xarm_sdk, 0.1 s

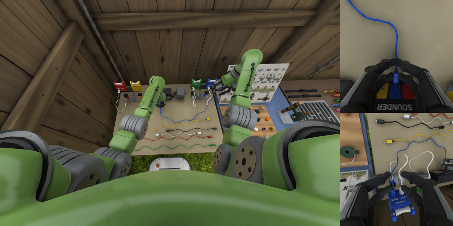R 546 -333 205, 0 27 -96, -1 96 27, 21, tips 18 -19 147, 18 18 147, -18 19 147, -18 -19 146. L 560 55 39, 1 0 -100, 0 100 0, 0, tips 18 4 146, 18 -5 147, -18 -11 146, -18 10 145. Base. Camera 98 -4 816, 44 -2 -90, -4 -100 0
right.set_servo_cartesian([546.0, -332.9, 204.9, 164.3, 0.3, -179.7])
right.set_gripper_position(143)
right.move_thumb(18.3, -18.8, 146.8)
right.move_index(18.4, 18.4, 146.6)
right.move_middle(-18.4, 19.0, 146.7)
right.move_ring(-18.4, -19.0, 146.5)
left.set_servo_cartesian([560.3, 55.0, 38.6, -180.0, 0.7, -179.8])
left.set_gripper_position(0)
left.move_thumb(18.2, 3.9, 145.9)
left.move_index(18.4, -4.9, 146.7)
left.move_middle(-18.4, -11.2, 145.8)
left.move_ring(-18.4, 10.4, 145.5)
base.move(0.0, 0.0, 0.0)

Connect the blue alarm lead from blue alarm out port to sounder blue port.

right.set_servo_cartesian([545.5, -332.5, 205.1, 164.3, 0.3, -179.7])
right.set_gripper_position(147)
right.move_thumb(18.3, -19.1, 146.9)
right.move_index(18.4, 18.8, 146.7)
right.move_middle(-18.4, 19.4, 146.8)
right.move_ring(-18.4, -19.2, 147.1)
left.set_servo_cartesian([561.1, 54.3, 39.0, -180.0, 0.7, -179.3])
left.move_thumb(18.2, -34.5, 113.9)
left.move_index(18.4, 46.6, 94.7)
left.move_middle(-18.4, 39.7, 99.6)
left.move_ring(-18.4, -39.4, 100.7)
base.move(0.1, 0.0, 0.0)
